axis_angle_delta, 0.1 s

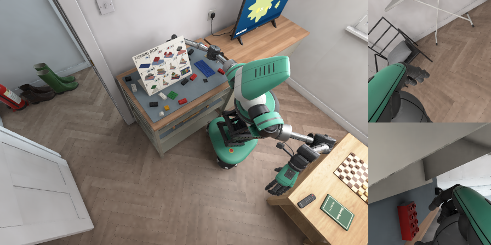R 637 -617 63, 58 -24 -78, 54 83 14, 39, tips 15 10 125, 15 84 125, 6 44 74, -10 41 66, -21 39 60. L 245 500 205, 0 1 -100, -77 -64 0, 96, tips 15 12 123, 21 -106 124, 4 -106 125, -13 -107 122, -28 -104 102. Base. Camera 744 503 1054, -16 -44 -88, -97 26 4

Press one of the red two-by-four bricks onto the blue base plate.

right position: 0.2 0.3 -1.8; rotation: 0.26 -0.77 0.58 0.9; gripper: 3.9; thumb: 0.0 0.0 0.0; index: 0.0 0.0 0.0; middle: 0.0 0.0 0.0; ring: 0.0 0.0 0.0; little: 0.0 0.0 0.0
left position: 0.0 0.0 0.0
base: 0.0 0.0 0.0
